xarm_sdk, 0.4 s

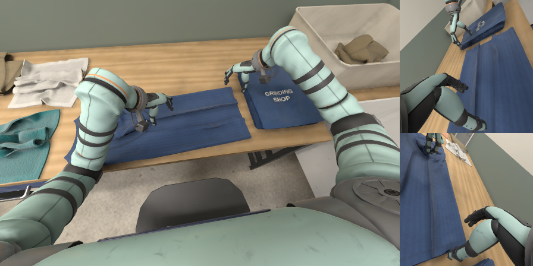R 521 -218 894, -5 -2 -100, 71 70 -5, 62, tips 13 4 106, 18 78 106, 3 79 105. L 419 66 899, -3 2 -100, -71 70 4, 69, tips 13 2 105, 17 -79 107, 4 -80 105. Base. Head -9 54. Camera 159 -12 1289, 41 -9 -91, -15 -99 3
right.set_servo_cartesian([521.2, -217.7, 893.6, -177.1, -1.4, 134.4])
right.set_gripper_position(649)
right.move_thumb(13.0, 4.1, 105.6)
right.move_index(17.6, 77.9, 106.1)
right.move_middle(3.5, 78.7, 105.2)
left.set_servo_cartesian([418.5, 66.2, 899.2, 177.9, -0.2, -134.5])
left.set_gripper_position(724)
left.move_thumb(12.9, 1.5, 104.6)
left.move_index(17.2, -79.0, 107.1)
left.move_middle(3.7, -80.3, 105.3)
base.move(0.0, 0.0, 0.0)
head.move(-8.6, 54.5)

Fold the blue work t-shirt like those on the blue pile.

right.set_servo_cartesian([536.2, -213.2, 888.9, -178.4, -1.2, 145.8])
right.set_gripper_position(621)
right.move_thumb(12.8, 1.7, 105.1)
right.move_index(17.6, 78.9, 104.9)
right.move_middle(3.5, 77.2, 105.2)
left.set_servo_cartesian([402.8, -7.8, 897.0, 179.8, 0.1, -146.8])
left.set_gripper_position(612)
left.move_thumb(13.0, -0.2, 104.8)
left.move_index(18.1, -82.3, 105.0)
left.move_middle(3.7, -77.7, 105.3)
base.move(-0.1, 0.1, 0.0)
